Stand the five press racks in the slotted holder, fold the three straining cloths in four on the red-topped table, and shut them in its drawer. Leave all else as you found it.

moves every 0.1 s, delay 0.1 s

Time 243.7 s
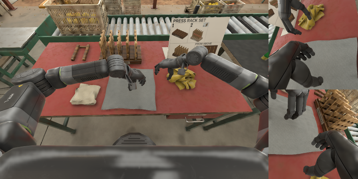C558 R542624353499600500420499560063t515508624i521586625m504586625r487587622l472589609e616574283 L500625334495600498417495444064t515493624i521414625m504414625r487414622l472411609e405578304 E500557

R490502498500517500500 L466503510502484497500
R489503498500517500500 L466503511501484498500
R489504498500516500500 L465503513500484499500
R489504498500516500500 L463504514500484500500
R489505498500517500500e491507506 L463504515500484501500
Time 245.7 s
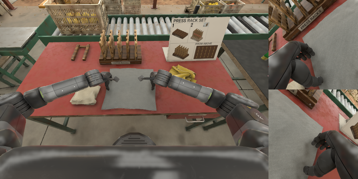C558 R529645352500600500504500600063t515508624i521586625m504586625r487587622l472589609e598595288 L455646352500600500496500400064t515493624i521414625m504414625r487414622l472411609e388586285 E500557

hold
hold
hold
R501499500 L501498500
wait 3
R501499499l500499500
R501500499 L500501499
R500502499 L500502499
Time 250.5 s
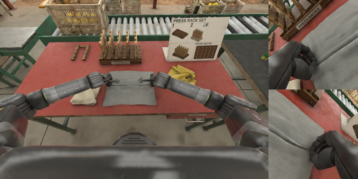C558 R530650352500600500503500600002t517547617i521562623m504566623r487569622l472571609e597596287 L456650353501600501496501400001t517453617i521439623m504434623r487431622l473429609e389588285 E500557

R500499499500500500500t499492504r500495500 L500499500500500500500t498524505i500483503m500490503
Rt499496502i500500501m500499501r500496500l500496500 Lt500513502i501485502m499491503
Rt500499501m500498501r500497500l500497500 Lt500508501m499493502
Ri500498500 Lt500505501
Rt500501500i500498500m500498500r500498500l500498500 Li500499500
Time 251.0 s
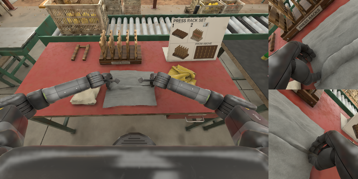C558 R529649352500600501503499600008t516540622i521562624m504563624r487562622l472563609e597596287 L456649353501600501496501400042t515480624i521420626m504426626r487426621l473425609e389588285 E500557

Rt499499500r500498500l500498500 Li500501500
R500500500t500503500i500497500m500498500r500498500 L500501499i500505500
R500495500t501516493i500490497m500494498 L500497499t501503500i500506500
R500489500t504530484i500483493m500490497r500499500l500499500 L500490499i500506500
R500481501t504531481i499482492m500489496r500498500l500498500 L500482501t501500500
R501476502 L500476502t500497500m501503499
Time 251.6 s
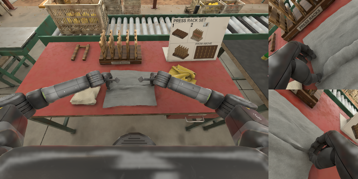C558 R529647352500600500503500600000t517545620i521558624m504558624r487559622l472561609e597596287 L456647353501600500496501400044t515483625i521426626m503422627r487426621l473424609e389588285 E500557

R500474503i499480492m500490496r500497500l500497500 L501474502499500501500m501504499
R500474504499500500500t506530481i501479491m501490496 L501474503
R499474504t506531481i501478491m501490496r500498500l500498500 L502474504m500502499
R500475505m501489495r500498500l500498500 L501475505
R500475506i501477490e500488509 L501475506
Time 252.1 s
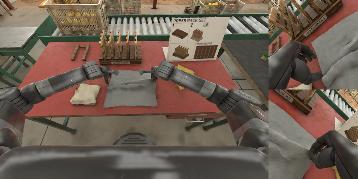C558 R529634355500600500503500600000t516546620i523559625m504558624r487555622l472557609e598592290 L456634355500600500496500400039t515480625i521427626m504426625r487426621l473424609e388583287 E500557

R500476507t506529481i494482491m500487494r500498500l500498500e499488510 L501475508
R501475509r500498500l500498500e498488510 L501475510e502487510
R501476511t508529482i499480491m501487495e497490509 L500477511
R501476512e496489509 L500477512
R501478512e496490509 L501478512
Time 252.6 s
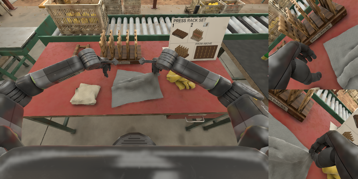C558 R530622360500600499503501600000t512549620i521556624m502558625r487553622l472555609e597586295 L456622360500600500496500400039t515480625i521427626m504427625r487426621l473424609e389578291 E500557

R501479513t508530481i497479490m502486494r500499500l500499500e496490509 L501479513
R501480514t508530480e495490509 L501480514
R500480515r500499500 L501480515
R501482517r500499500 L501481516
R501483518 L501483518
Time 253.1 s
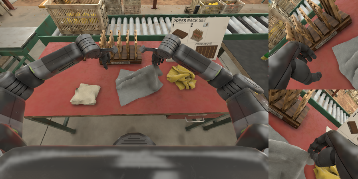C558 R530612367500600499503501600000t514549620i524555625m503558625r487552622l472554609e595581299 L457612368500600499496499400039t515480625i521427626m504427625r487426621l473424609e391573296 E500557

R501484518 L501484518
R501487515501501500500 L500487515
R500491511 L501491511
R500495505 L500495505
R501497501 L500497501
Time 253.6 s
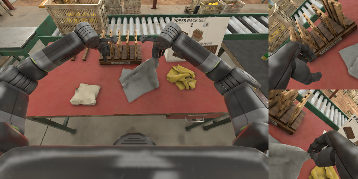C558 R530606375500600500504500600000t514549620i524555625m503558625r487551622l472554609e591577303 L457606375500600499496499400039t515480625i521427626m504427625r487426621l473424609e396570300 E500557

hold
hold
hold
hold
hold
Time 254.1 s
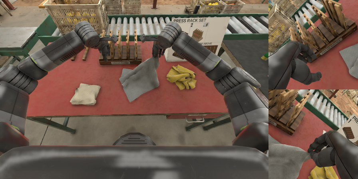C558 R530606375500600500504500600000t514549620i524555625m503558625r487551622l472554609e591577304 L457606376500600500496500400039t515480625i521427626m504427625r487426621l473424609e396570301 E500557

hold
hold
hold
hold
R500499499
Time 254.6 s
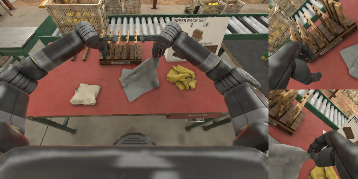C558 R530606375500600500504500600000t514549620i524555625m503558625r487551622l472554609e591577303 L457606376500600500496500400039t515480625i521427626m504427625r487426621l473424609e396570301 E500557

hold
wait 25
L501499499500499500500
L504504496500498500500t500505499i500494499m500494500r500494500l500494500
L507509493500496500500t500510499i500489499m500489500r500489500l500489500
L512517489500494500500t500511500i500488500m500489501r500488500l500489500
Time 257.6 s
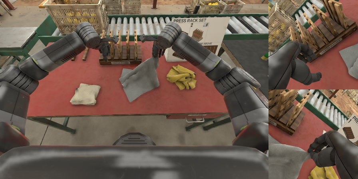C558 R530606375500600500504500600000t514549620i524555625m503558625r487551622l472554609e591577304 L458607375500600500498500400044t515483624i521424626m504424625r487423621l473421609e396571301 E500557

L515521487500492500500m500493500
L516525486500490500500
L516524487501490500500l500499500
L516525487501491500500
L516525488500491500500e515514503
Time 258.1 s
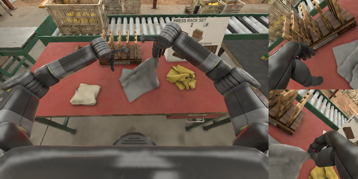C558 R530606375500600500504500600000t514549620i524555625m503558625r487551622l472554609e591577304 L465619369500600500513500401063t515492625i522414626m504414625r487413621l473412609e401578301 E500557

L516525489500491500500e516513503
L516526490500491500500
L515526490500492500500
L515527491500492500500
L515526492500493500500
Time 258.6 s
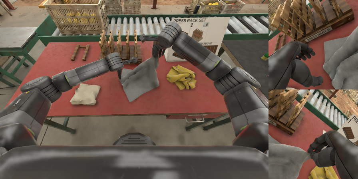C558 R530606375500600500504500600000t514549620i524555625m503558625r487551622l472554609e591577304 L473633364500600500528500404063t515492625i522414626m504414625r487413621l473411609e409585302 E500557

L515526493500493500500
L513522494500495500500
L509515495500496500500
L504507497
hold
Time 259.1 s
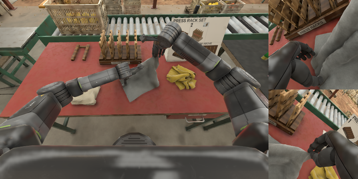C558 R530606375500600500504500600000t514549620i524555625m503558625r487551622l472554609e590577304 L479644361500600500537500407063t515492625i522414626m504414625r487413621l473411609e417593301 E500557

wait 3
L500499499
L500501499
L500502499
L499503499
L500503499
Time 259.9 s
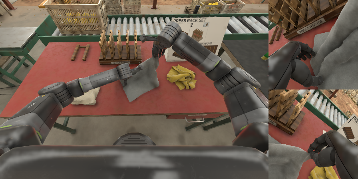C558 R530606375500600500504500600000t514549620i524555625m503558625r487551622l472554609e590577304 L479645361500600500537500407063t515492625i522414626m504414625r487413621l473411609e418593301 E500557

L500504499
L500503499
L499503499
L500503499
L500503499
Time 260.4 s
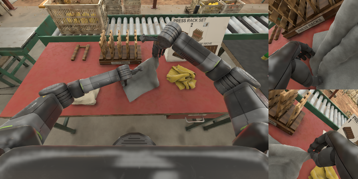C558 R530606375500600500504500600000t514549620i524555625m503558625r487551622l472554609e590577304 L479647361500600500537500407063t515492625i522414626m504414625r487413621l473411609e418594300 E500557

L500503499
L499503500
L499503499
L500503499
L500503499
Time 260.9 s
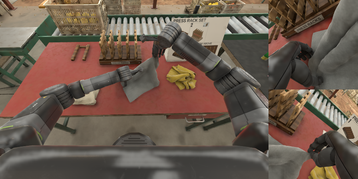C558 R530606375500600500504500600000t514549620i524555625m503558625r487551622l472554609e590577304 L479649362500600500537500407063t515492625i521414626m504415625r487413621l473411609e419595300 E500557

L500504499500500500500i499500500
hold
Lm500499501
L499503498
Li500500499
Lt500498500i500502500m500502501r500503500l500503500
Lt500496500i500505500m500505500r500505500l500505500
Li500506500r500505500
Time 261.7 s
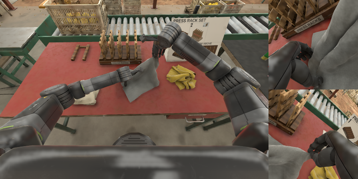C558 R530606376500600500504500600000t514549620i524555625m503558625r487551622l472554609e590577304 L479649362500600501537501407062t515492625i521415625m504415625r487415621l473413609e419595300 E500557

Lt500496500m500505500r500505500l500504500
Lt500496500i501505500m500505500r500505500l500504500
Lt500495500i501505500m500505500r500505500l500505500
Li500505500r500505500l500504500
Lt500495500i500505500m500504500r500505500l500504500
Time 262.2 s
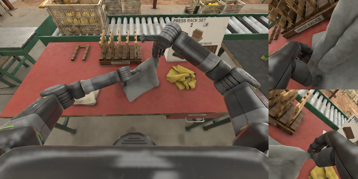C558 R530606375500600500504500600000t514549620i524555625m503558625r487551622l472554609e590577304 L479649362500600501538501407051t515488624i521422625m504423625r487423621l473421609e419595300 E500557

Lt500495500i500505500m500504500r500505500l500504500
Li500505500m500504500r500504500l500504500
Lt501495500i500505500m500504500r500504500l500504500
Lt501495500i500505500m500504500r500504500l500504500
Lt501495500m500504500r500504500l499505500
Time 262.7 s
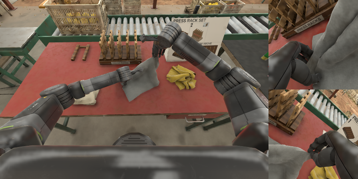C558 R530606375500600500504500600000t514549620i524555625m503558625r487551622l472554609e590577304 L479649362500600501538501407040t515483624i521428625m504428625r487430621l473427609e419595300 E500557

Lt500495500i500504500m500504500r500504500l499504500
Lt500495500i500504500m500504500r500504500l500505500
Lt500494500i500504500m500504500r500504500l500505500
Lt500494500i500504500m500504500r500504500l500505500
Lt500494499i500504500m500504500r500504500l500505500
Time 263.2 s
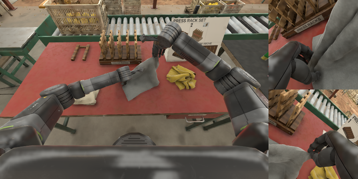C558 R530606375500600500504500600000t514549620i524555625m503558625r487551622l472554609e590577304 L479649362500600501538500407029t515478625i521433625m504435625r487436621l472434609e419595300 E500557

Lt500494499i500504500m500504500r500504500l500505500
Lt501494500i500504500m500504500r500504500l500505500
Li500504500m500504500r500504500l500505500
Lt500496500i500504500m500504500r500504500l500505500
L500504498t500495500i500504500m500504500r500504500l500506500
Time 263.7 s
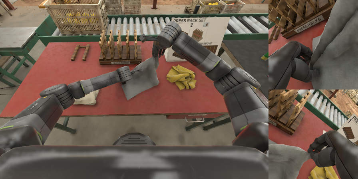C558 R530606375500600500504500600000t514549620i524555625m503558625r487551622l472554609e590577304 L479649362500600501538501407016t515471624i521439625m504441625r487442621l472442609e419595300 E500557

Lt500495500i500504500m500504500r500505500l500506500
Lt500495500i500504500m500504500r500505500l500506500
L499503498t501494500i500504501m500504501r500505500l500505500
Lt501493499i500504500m500504500r500505500
Lt501493500i500505500m500505500r500505500
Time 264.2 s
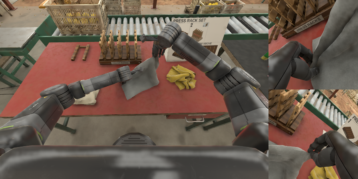C558 R530606376500600500504500600000t514549620i524555625m503558625r487551622l472554609e590577304 L480649362500600501538500407005t515466625i521445626m504447625r487449621l472450610e419595300 E500557

Lt500493500i500506499m500505500
Lt500496500i500506499m500505500
Lt500496499m500501500
Lt502477492i499512496m500506497
Lt505461481i498520491m501510494
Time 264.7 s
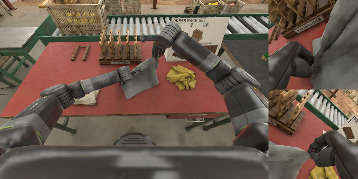C558 R530606375500600500504500600000t514549620i524555625m503558625r487551622l472554609e590577304 L479649362500600501538501407002t515465626i522448626m504450626r487453621l472451609e419595300 E500557

L499503498t507450471i497527486m501514492
hold
L499503498
Lm500515492
hold
Lt507451471
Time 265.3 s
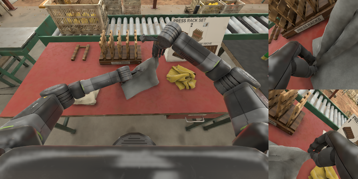C558 R530606375500600500504500600000t514549620i524555625m503558625r487551622l472554609e590577304 L480649362500600501538500407000t515463626i521448626m505449626r487452622l472451609e419595300 E500557

hold
hold
L498496500500501500500i497528485
L497492500499503500500
L496485502500504500500m502516491
L496479504500505500500t507451470
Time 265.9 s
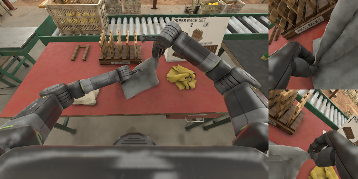C558 R530606375500600500504500600000t514549620i524555625m503558625r487551622l472554609e590577304 L479648362500600500536500407000t515463626i522448626m503448627r487452622l472451609e418594300 E500557

L495476505500506500500
L495475505499506500500
L494476505500506500500
L493476506500506500500
L492477506500506500500e489485504
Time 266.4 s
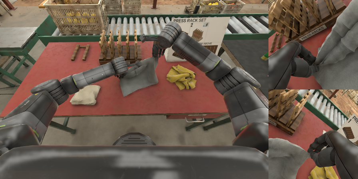C558 R530606375500600500504500600000t514549620i524555625m503558625r487551622l472554609e590577304 L477637365500600500526500404000t515463626i522448626m505448627r487452622l472451609e414589302 E500557

L492477507500507500500
L491477506500507500500
L489477506500506500500
L489478506500506499500
L488479507500506499500
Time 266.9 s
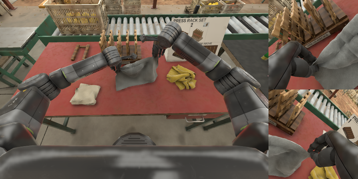C558 R530606375500600500504500600000t514549620i524555625m503558625r487551622l472554609e591577304 L472625368499600500515500401000t515463626i522448626m505448627r487452622l472451609e408582303 E500557

L488479507500506500500
L487479507500506500500
L487480507500506500500
L486481506500506500500
L486481506500505500500
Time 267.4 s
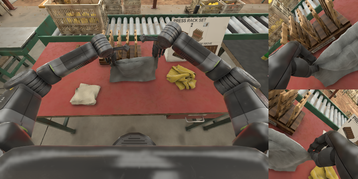C558 R530606375500600500504500600000t514549620i524555625m503558625r487551622l472554609e591577304 L466615372500600500504500400000t515463626i522448626m505448627r487452622l472451609e402577302 E500557

L485481506500504500500
L487486505500504500500
L490490503500503500500
L493493501
hold
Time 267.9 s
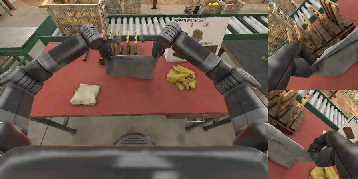C558 R530606375500600500504500600000t514549620i524555625m503558625r487551622l472554609e591577304 L460608375500600499496499400000t516463626i522448626m505448627r487452622l472451609e398573301 E500557

R502499499500500500500
hold
L499500499500500500500
hold
hold
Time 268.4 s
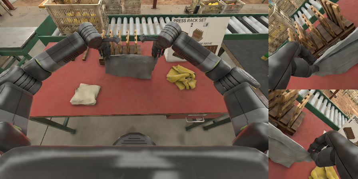C558 R530606375500600500504500600000t514549620i524555625m503558625r487551622l472554609e591577304 L459607375500600500496500400000t516463626i522448626m505448627r487452622l472451609e398572301 E500557

hold
hold
hold
hold
hold
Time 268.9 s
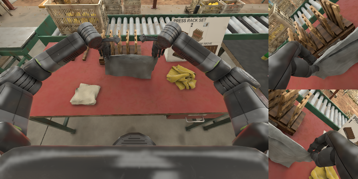C558 R530606375500600500504500600000t514549620i524555625m503558625r487551622l472554609e591577304 L459607375500600499496499400000t516463626i522448626m505448627r487452622l472451609e398572301 E500557

hold
hold
hold
hold
hold
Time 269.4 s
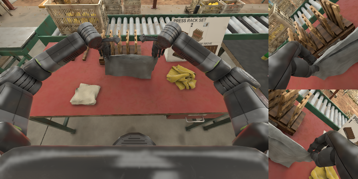C558 R530606375500600500504500600000t514549620i524555625m503558625r487551622l472554609e591577304 L459607375500600499496499400000t516463626i522448626m505448627r487452622l472451609e398572301 E500557

hold
hold
hold
R502494505 L499494504e502494504
R502490510 L500489510
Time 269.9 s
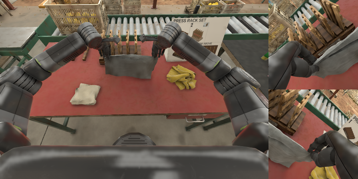C558 R530606375500600500504500600000t514549620i524555625m503558625r487551622l472554609e591577304 L459607375500600499496499400000t516463626i522448626m505448627r487452622l472451609e398572301 E500557

R502486513 L501485513
R502488511 L501485511501500501500
R502493503501501500500 L500491504
R501500493502500500500 L500498495502499500500
R501507483503500499500 L499506485502499500500
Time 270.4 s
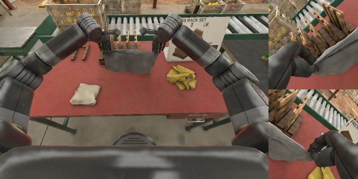C558 R530601380500600500504500600000t514549620i524555625m503558625r487551622l472554609e588574306 L460601380499600500496500400000t516463626i522448626m505448627r487452622l472451609e400569304 E500557

R501511477 L498510478503500500500
R500513474502500500500 L498513474503500500500
R500514474503500500500 L499514473
R500515476503500500500 L499515475502500500500
R501514479503500500500 L499515478503500500500
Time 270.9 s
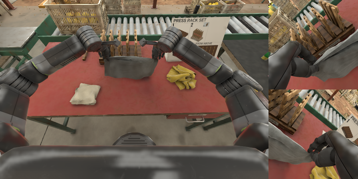C558 R529607370500600505504495600000t514549620i524555625m503558625r487551622l472554609e594579301 L460607371500600505496505400000t516463626i522448626m505448627r487452622l472451609e394573299 E500557

R501514480504500500500 L499515479504500500500
R500515481504501500500e509508488 L498516480504500500500e489507486
R500516481504501500500 L499516480505500500500e489507486
R500516482505500499500t507531480 L499516481505499499500
R501517481505500499500 L499517481504500499500
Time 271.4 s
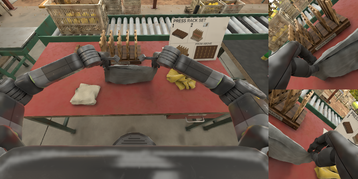C558 R529615360500599512504488599000t514549620i524555625m503558625r487551622l472554609e598585295 L459615361500599512496512401000t516463626i522448626m505448627r487452622l472451609e389577292 E500557

R501516481505500500500 L499516481504500500500
R501516481505500500500m501485493l500499500 L499517481506500500500
R501517481507500500500 L499517481507500500500
R500517481508500499500 L498517481508500500500
R500517481508500499500i495479489 L498516481508499500500
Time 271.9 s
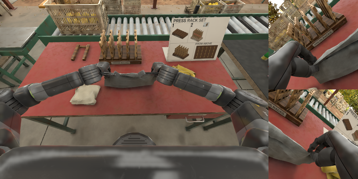C558 R529623351501598521504479598000t513550620i524555625m502557625r487551622l472553609e601591288 L459623352500598521496521402000t516463626i522447626m505448627r487452622l472451609e385583284 E500557

R501516482508500499500 L499517480508500500500
R501516482508500500500t508531479e505509485 L499517480508500499500
R501516481508500500500 L499517480508500499500
R500517481508501500500 L498516481508500500500
R501517480508501499500 L499516481509500500500e497509484
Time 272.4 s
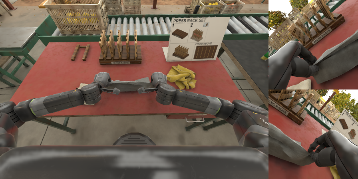C558 R528631343501594535503465594000t513549620i524555625m501557625r487551622l472553609e604597280 L458632343501594534496534406000t516462625i522447626m505448627r487452622l472451609e382589275 E500557

R500515480508500499500 L499516480509500500500
R501515480509500499500 L499515479509500500500
R501515480509500500500 L499515479508500500500
R501515480509500500500 L499515479509500499500
R500514481508500500500e500508486 L498514480509500499500
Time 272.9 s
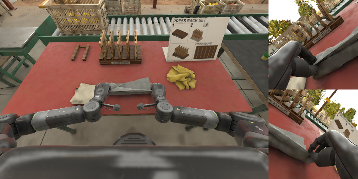C558 R528639333502588548503452587000t513549620i524555625m501557625r487551622l472553609e604603271 L458639334501588548496548412000t516462625i522447626m505448627r487452622l472451609e381594267 E500557

R500512484507500499500 L498512482507500500500
R500508488505500499500 L499509487505499500500
R501505493
R502502498501501500500 L500502498501500500500
R502501501
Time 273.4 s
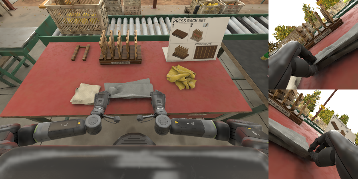C558 R528644327502582557503443582000t513549620i524555625m501557625r487551622l472553609e604606266 L458644327502582557497557418000t516462625i522447626m505448627r487452622l472451609e382598261 E500557

hold
hold
R501500501t507526483i496482491m503489494r500502500l500502500 Lt505456475i497524488m501513492r501499500l499498500
Rt504506496i497495497m503499498r500510501l499508501 Lt502478490i498506497m500500497r500491500l498491501
Rt502481503i498511500m502511499r500515500l499515501 Lt500506498i499488499m501485499r500482500l499480501
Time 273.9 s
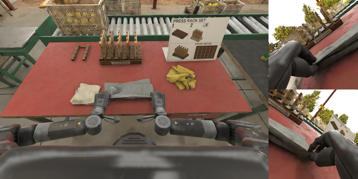C558 R528644326502582557503443582000t513549620i524555625m502557625r487552622l472554609e604607266 L458644327502582557496557418000t515462625i521447626m502449626r487451622l472450609e382598261 E500557

Rt502472504i499517501m501515500r500516500l501518500 Lt500518500i500482500m502481500r500481500l500478500
Rt503469504i498517501m501515500l501513499 Lt500522500i500479499m502482500r501488499l501485499
Rt500483502i499510501m500508501r500508500l501508499 Lt500515501i500488500m500490500r501491500l501493499
Rt500495500i499502500m500502500 Lt500504500i500497499m500497500l501496499
Lr500496500
